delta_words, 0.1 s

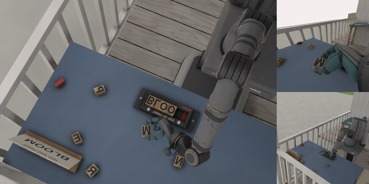R 23 1215 258, -78 63 -1, -4 -4 100, 25, tips 13 11 105, 13 59 105, 6 38 53. Base. Camera 1301, -1 95 31, 100 1 0

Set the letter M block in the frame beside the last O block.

R right 73 down 3 away 41 tipaway 2 cw 16 close 15t500511499i502488497m500500500
